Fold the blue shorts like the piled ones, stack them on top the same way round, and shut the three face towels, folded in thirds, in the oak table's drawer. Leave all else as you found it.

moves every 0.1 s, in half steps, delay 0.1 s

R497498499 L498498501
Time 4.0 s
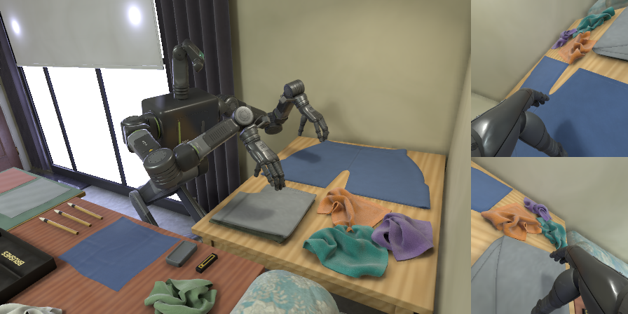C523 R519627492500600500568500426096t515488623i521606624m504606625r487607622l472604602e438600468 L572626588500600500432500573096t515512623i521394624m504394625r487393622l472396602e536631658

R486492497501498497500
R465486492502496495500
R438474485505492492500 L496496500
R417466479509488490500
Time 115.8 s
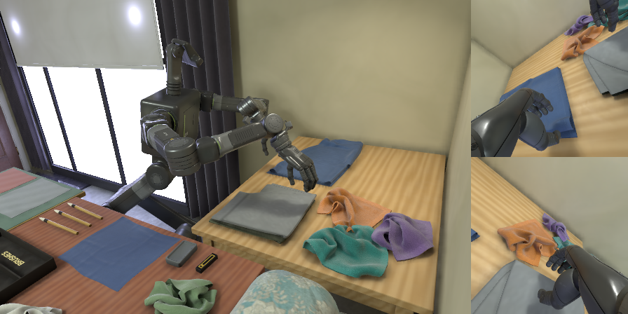C523 R546632491500600500583500445047t515516624i521578625m504578625r487578622l472581609e453592471 L529635566500600500404500527040t515481625i521426625m504426625r487425622l473423609e519606649

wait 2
L497498499 B500500501
L495498498 B500500503
L493498492500502500500 B501500506
L491498488500504500500 B501499509
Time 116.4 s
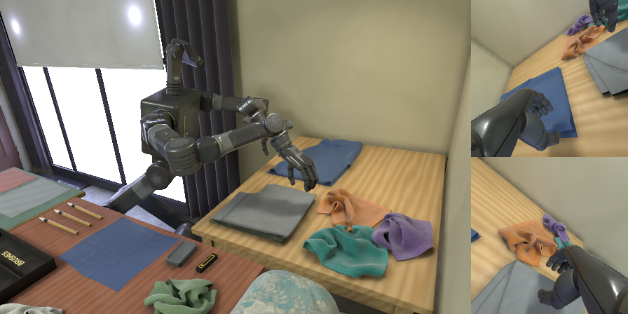C523 R546632492500600500584500445047t515516624i521578625m504578625r487578622l472581609e454592471 L529635567500600500404500526040t515481625i521426625m504426625r487425622l473423609e519606649

L492498484500506500500 B502499511
L488498481500506500500 B502499513
L488498479500506500500 B502499515
L484498476500508500500 B502499518
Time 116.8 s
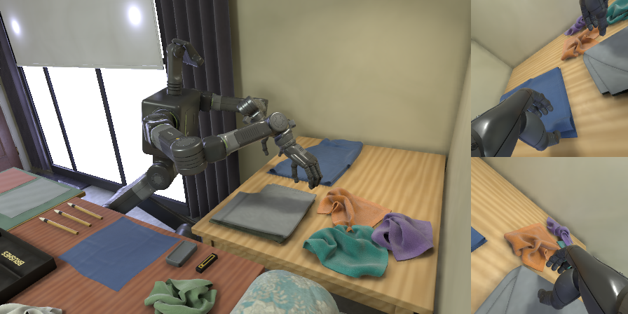C523 R551632496500600500586500448047t515516624i521578625m504578625r487578622l472581609e458592472 L529635566500600500404500527040t515481625i521426625m504426625r487425622l473423609e518606649

L483498472500508500500 B503499520
L482498470500510500500 B503498521
L483498468500510500500 B503498522
L480498465500510500500 B503498523
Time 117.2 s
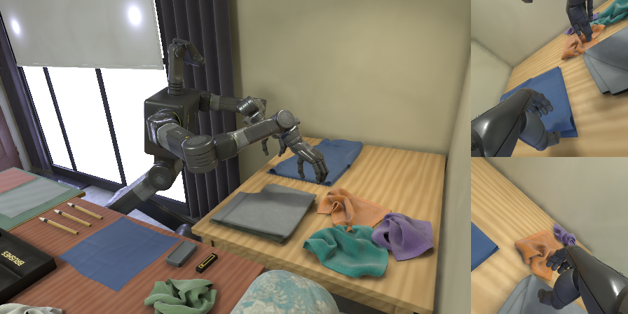C523 R558632503500600500588500453047t515516624i521578625m504578625r487578622l472581609e466592474 L529635567500600500404500527040t515481625i521426625m504426625r487425622l473423609e516606650

L477496464499510498500 B503499524
L478498466499510498500e500492472 B503499524
L480498465498510501500 B503498525
L479498463498510501500 B504498525
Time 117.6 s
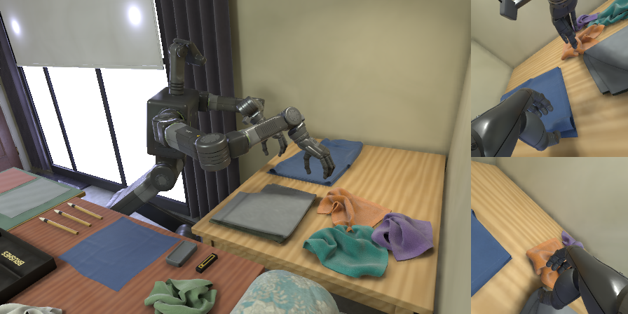C523 R566632514500600500592500460047t515516624i521578625m504578625r487578622l472581609e478592478 L529635567500600500404500527040t515481625i521426625m504426625r487425622l473423609e513605650

L479498463500510500500 B504498524
L480498465500510500500 B503499523
L481498469500510500500 B503498523
L479496469500510500500 B503499522
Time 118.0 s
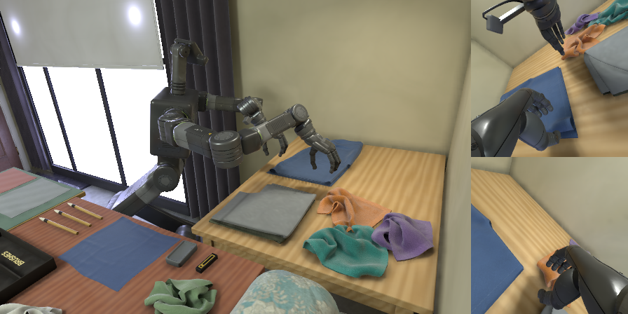C523 R573632524500600500594500467047t515516624i521578625m504578625r487578622l472581609e488592482 L529635566500600500404500526040t515481625i521426625m504426625r487425622l473423609e510605650

L482496470500510500500 B503499520
L485498473500508500500 B502499518
L485498478499508498500 B502498517
L485498478499506498500 B502499514
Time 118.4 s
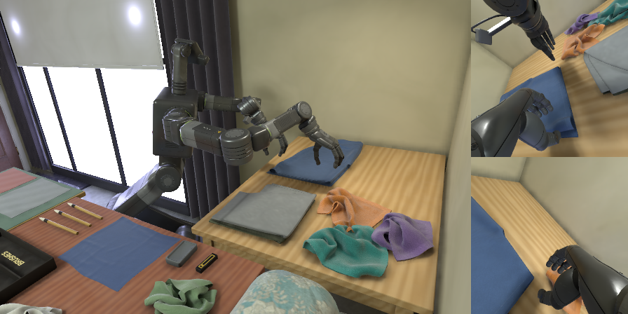C523 R577632531500600500596500471047t515516624i521578625m504578625r487578622l472581609e494592485 L530635567500600501404499527040t515481625i521426625m504426625r487425622l473423609e509605651

L488498481498506501500 B502499512
L490498487 B501499509
L493498492500502500500 B501499507
L493496494 B500500504
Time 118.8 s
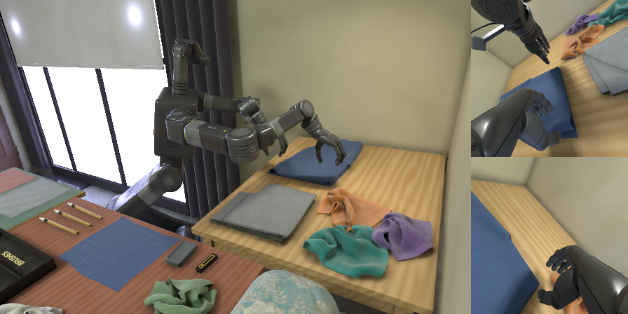C523 R580632536500600500597500474047t515516624i521578625m504578625r487578622l472581609e498592488 L529635566499600500404499527040t515481625i521426625m504426625r487425622l473423609e507605651

hold
hold
hold
hold
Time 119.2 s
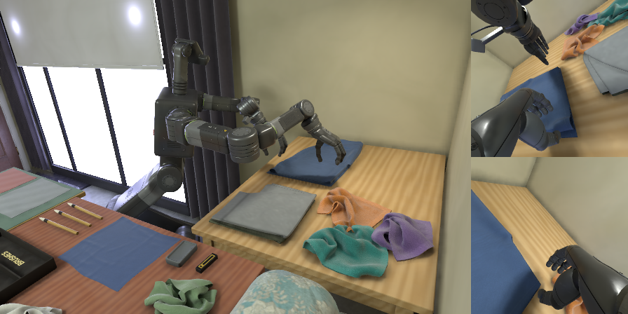C523 R580632537500600500597500475047t515516624i521578625m504578625r487578622l472581609e499592488 L529634566500600500404500527040t515481625i521426625m504426625r487425622l473423609e507605650

R500506500500504500500t500499500i500501500m500501500r500501500 L499506503499502498500t500501500i500499500m500499500l500499500
R501518502500508500500t500498500l500501500 L498514505t500502500i500497500m500497500r500498500l500498500e501494513
R503530501501512502500i500501500r500501500 L497524508499506496500e502486521
R503538501501514502500i500501500m500501500r500501500 L499528509498506494500t500502500r500497500l500498500e503480525
R504542499501516502500r500501500 L499536509497508493500t500503500i500498500m500498500l500498500e503482525
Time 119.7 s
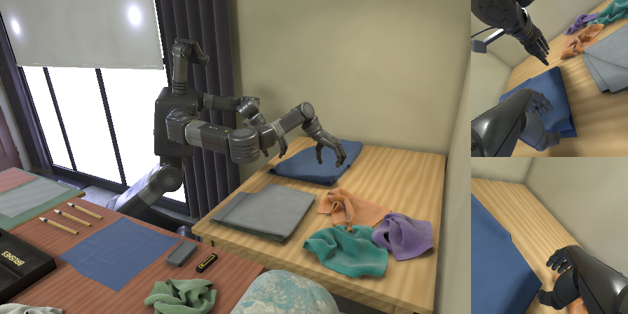C523 R581635537500600500596500471049t515515624i521579625m504579625r487579622l472581609e500593489 L529637567501600500404501528044t515482625i521424625m504423625r487423622l473421609e507603652

R504546499501518502500t500499500i500501500m500501500r500502500l500501500 L498538507497506493500i500498500m500498500r500498500l500498500e502484521
R502544499501518502500i500501500m500501500 L498538505498508494500t500503500i500497500m500497500r500497500l500497500e500496517
R501542502501516502500 L498538505498506494500r500498500
R498544501500510500500 L497542503499506496500
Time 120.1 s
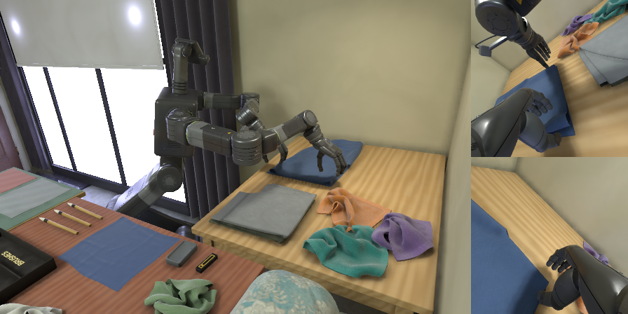C523 R582645536498600501591502459051t514514624i521580625m504580625r487581621l472582609e502597492 L530645568506600498406506533050t515486625i521421625m504420625r487420622l473418609e507602657

R498542501500506500500 L496542501
R498536501 L498536501
R499526503 L499528503
R499512503 L499514503
